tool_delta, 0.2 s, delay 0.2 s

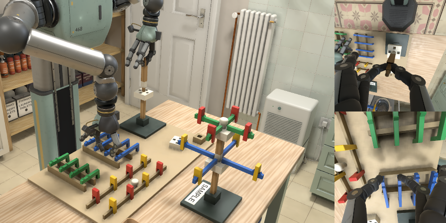R -169 712 1056, 0 100 0, -80 0 60, 32, tips 0 -26 145, 23 103 129, 0 24 147, -23 103 129. L -60 491 1357, -10 99 -12, 56 16 81, 2, tips 0 8 143, 23 -78 145, 0 -11 145, -23 -87 142. Base. Camera 795, 3 46 89, 100 -6 0

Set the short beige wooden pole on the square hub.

R500500500500500500501t500500500i500500500m500500500r500500500 L499502521501501500498t500464474i500500500m500553445r500497498 B500500500
